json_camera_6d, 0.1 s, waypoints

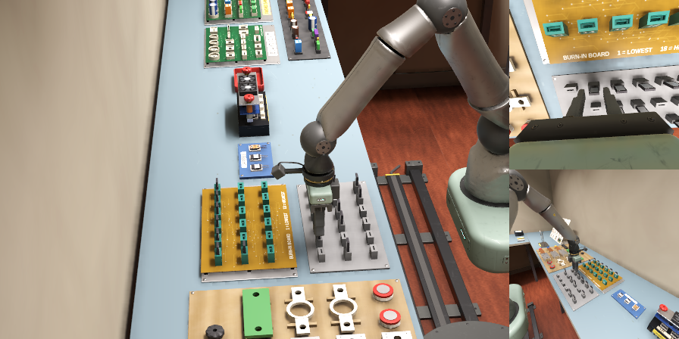R 143 124 1901, 4 84 54, -5 -53 84, 34. Base. Camera 1984, -4 -85 -53
{"arm": {"position": [0.143, 0.124, 1.901], "rotation": [-0.998, 0.060, -0.017, -0.046, -0.535, 0.844], "gripper": 0.034}, "base": [0.000, 0.000, 0.000]}

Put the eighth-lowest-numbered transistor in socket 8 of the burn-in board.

{"arm": {"position": [0.144, 0.133, 1.907], "rotation": [-0.998, 0.055, -0.019, -0.045, -0.531, 0.846], "gripper": 0.034}, "base": [0.000, 0.000, 0.000]}
